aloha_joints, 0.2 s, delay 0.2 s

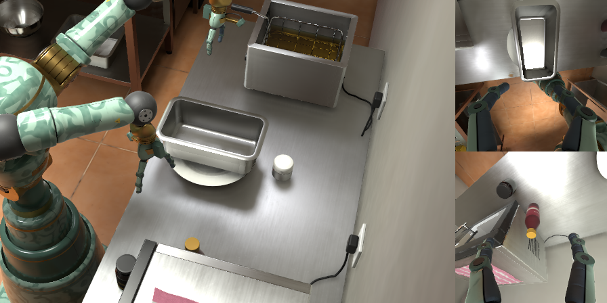R joints 144 6 -123 78 127 -80 -21, 439 -2 325, 25 -14 -96, 24 97 -8, 83, tips 0 -50 96, 0 49 97. L joints 153 63 -127 69 -64 112 -81, 363 396 355, 2 -14 -99, 7 -99 14, 52, tips 0 32 97, 0 -30 97. Torso joints 368. Camera 885 -629 1365, -26 57 -78, 88 47 5
[2.667, 1.096, -2.223, 1.208, -1.125, 1.956, -1.413, 0.63, 0.000, 0.032, 0.097, 0.000, -0.030, 0.097, 2.507, 0.099, -2.146, 1.358, 2.211, -1.404, -0.369, 1.00, 0.000, -0.050, 0.096, 0.000, 0.049, 0.097, 0.368]

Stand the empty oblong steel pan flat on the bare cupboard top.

[2.501, 1.277, -2.243, 1.232, -1.091, 1.748, -1.455, 0.56, 0.000, 0.028, 0.097, 0.000, -0.028, 0.097, 2.401, -0.044, -2.215, 1.435, 1.839, -1.318, 0.185, 1.00, 0.000, -0.049, 0.096, 0.000, 0.049, 0.097, 0.368]
